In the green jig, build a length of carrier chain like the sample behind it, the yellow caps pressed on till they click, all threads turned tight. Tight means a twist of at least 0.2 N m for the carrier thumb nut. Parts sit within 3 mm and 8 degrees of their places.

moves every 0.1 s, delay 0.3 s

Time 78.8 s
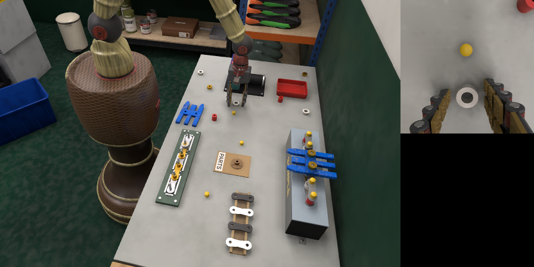C546 R544697497500600500402500521048e483542503

R499498499500500500460
hold
R499498499500500500460
R499499499500500500466
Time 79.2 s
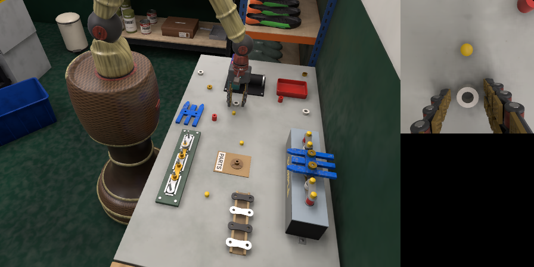C546 R544697497500600500402500521045e483542503

hold
hold
hold
hold
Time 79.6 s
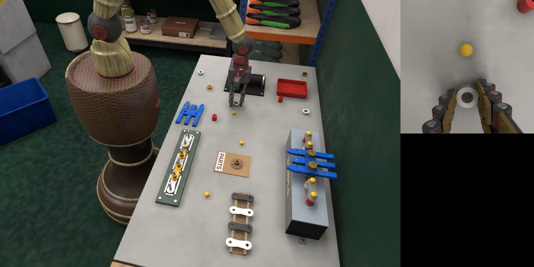C546 R544697497500600500402500521028e483542503

hold
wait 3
R499490500
R498480498
R494469492
